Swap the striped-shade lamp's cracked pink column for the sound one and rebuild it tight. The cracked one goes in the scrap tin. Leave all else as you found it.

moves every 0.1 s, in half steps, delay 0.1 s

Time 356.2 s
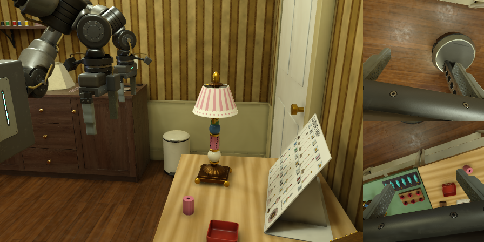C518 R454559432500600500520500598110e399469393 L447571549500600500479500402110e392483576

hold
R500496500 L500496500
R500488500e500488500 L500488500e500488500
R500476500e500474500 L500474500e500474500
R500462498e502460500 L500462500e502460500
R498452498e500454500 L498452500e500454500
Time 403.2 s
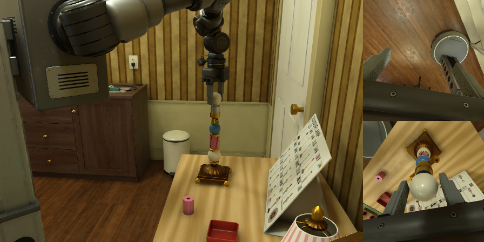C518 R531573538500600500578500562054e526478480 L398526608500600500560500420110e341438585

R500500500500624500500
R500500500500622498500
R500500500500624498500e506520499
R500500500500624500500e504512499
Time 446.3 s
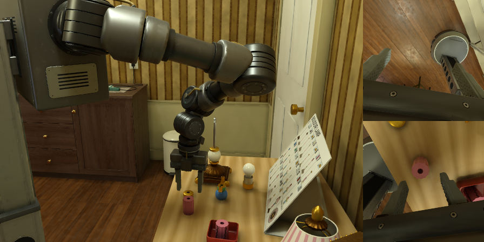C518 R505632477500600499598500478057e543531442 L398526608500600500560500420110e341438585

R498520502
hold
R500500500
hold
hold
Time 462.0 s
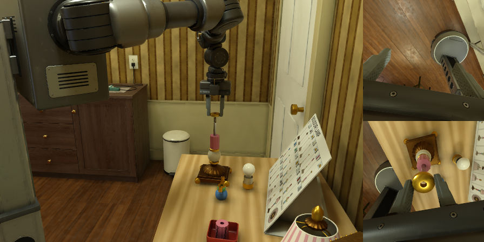C518 R531586538500600499598500479037e529493481 L398526608500600500560500420110e341437585

R500512500
R500510498
hold
hold
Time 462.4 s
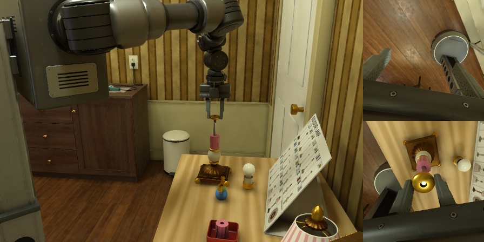C518 R531588538501600500598499479037e529495481 L398526608500600500560500420110e341437585

R500500500
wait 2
R500510500
R500524500
R500546500
R500562500
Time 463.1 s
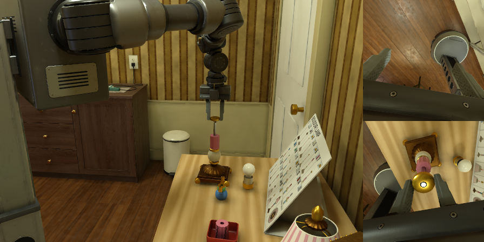C518 R531592538501600500598499479037e529498482 L398526608500600500560500420110e341437585

R500564500
R500558498
R500538500500500500500
R500522500
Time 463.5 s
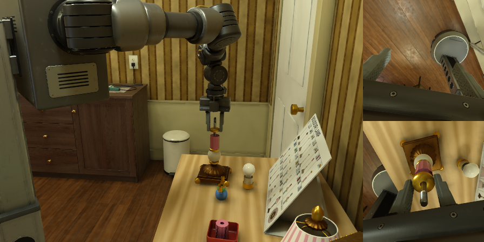C518 R531603538501600500598499479037e527506483 L398526608500600500560500420110e341437585

R500508500
hold
hold
R500500500500500500517
hold
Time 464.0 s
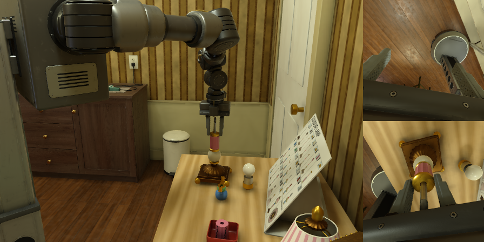C518 R531605538501600500598499479037e527507483 L398526608500600500560500420110e341437585

hold
hold
R500498500
R500488498
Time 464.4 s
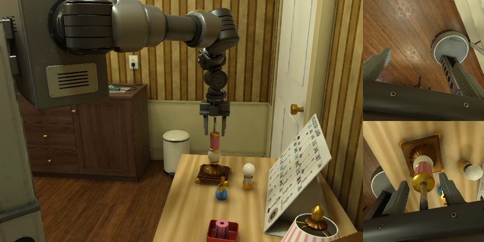C518 R531605538501600500598499479054e527507483 L398526608500600500560500420110e341437585

R500474498
R500448500
R498428500500500500510
R500424500
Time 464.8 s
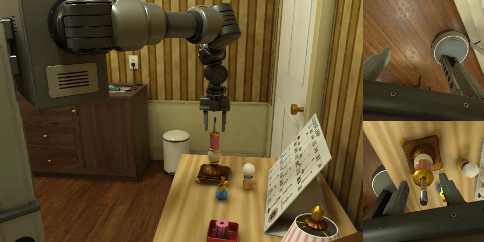C518 R531596538501600500598499479058e528501482 L398526608500600500560500420110e341437585

R499438496
R496468485
R496500467
R497534443e534510456
